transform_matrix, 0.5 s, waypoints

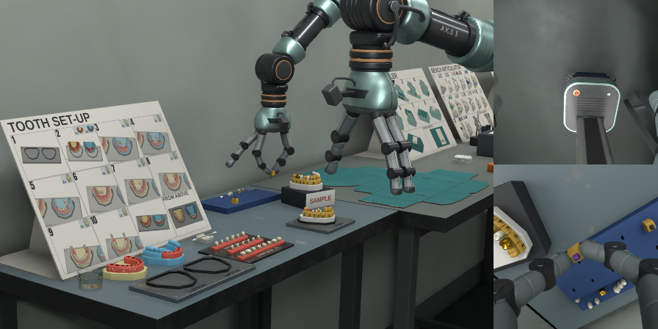R 225 -556 913, 0 -1 -100, 98 -22 0, 52, tips 0 -13 144, 12 12 144, -12 102 129. L 572 144 1061, 0 0 -100, 0 -100 0, 126, tips 0 75 145, 12 -74 147, -12 -74 147. Base. Camera 1363 995 1293, -56 -81 -19, -83 56 2
right matrix: 0.216 0.976 0.001 0.225 0.976 -0.216 -0.007 -0.556 -0.007 0.003 -1.000 0.913; gripper: 0.052; thumb: 0.000 -0.013 0.144; index: 0.012 0.012 0.144; middle: -0.012 0.102 0.129
left matrix: 1.000 0.001 -0.002 0.572 0.001 -1.000 0.002 0.144 -0.002 -0.002 -1.000 1.061; gripper: 0.126; thumb: 0.000 0.075 0.145; index: 0.012 -0.074 0.147; middle: -0.012 -0.074 0.147
base: 0.000 0.000 0.000

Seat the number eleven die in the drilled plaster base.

right matrix: -0.665 0.747 0.000 0.232 0.747 0.665 -0.002 -0.501 -0.002 -0.001 -1.000 0.915; gripper: 0.049; thumb: 0.000 -0.011 0.143; index: 0.012 0.009 0.143; middle: -0.012 0.102 0.130
left matrix: 1.000 0.001 -0.002 0.573 0.001 -1.000 0.001 0.145 -0.002 -0.001 -1.000 1.061
